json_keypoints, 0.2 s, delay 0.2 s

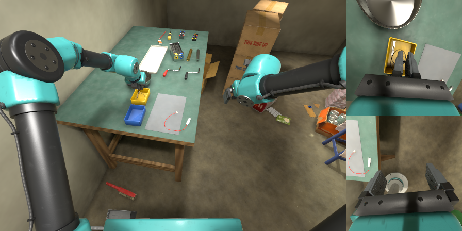R 538 -268 196, 41 -3 -91, 5 -100 5, 94. L 746 174 91, 44 -9 -89, -10 -99 5, 9. Camera 48 0 648, 66 0 -75, 0 -100 0
{"right": {"points": [487.9, -264.5, 305.1, 534.5, -210.7, 192.9, 540.7, -324.4, 198.9]}, "left": {"points": [693.3, 185.1, 198.6, 744.5, 159.7, 92.1, 747.5, 188.7, 90.6]}}

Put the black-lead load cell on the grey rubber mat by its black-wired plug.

{"right": {"points": [488.0, -264.5, 305.1, 534.5, -210.7, 192.9, 540.7, -324.4, 198.8]}, "left": {"points": [709.6, 189.3, 287.8, 765.2, 173.7, 182.1, 766.3, 193.6, 181.6]}}
